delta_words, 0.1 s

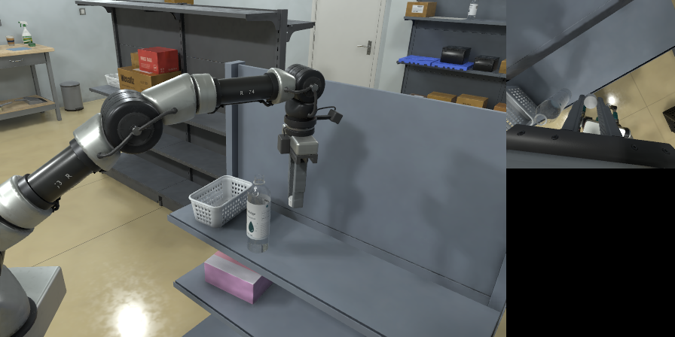R 106 459 825, 0 100 1, 18 1 -98, 29. Camera 674, 1 42 91, 100 -1 0

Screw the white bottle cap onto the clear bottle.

R left 34 up 44 away 30 tipaway 0 close 29
